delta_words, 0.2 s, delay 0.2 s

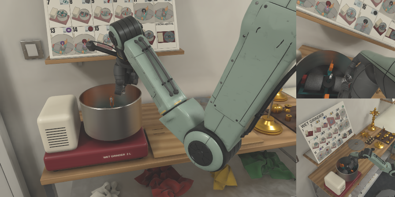R -102 309 714, -19 98 3, 17 0 99, 10, tips 22 36 128, 24 75 130, 8 54 76, -13 52 67. Base. Camera 562, -1 43 90, 100 3 0

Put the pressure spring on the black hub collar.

R left 43 down 19 away 21 tipaway 1 cw 9 tipright 1 close 10t500502499i501496498m500500500r500500500 B500500500
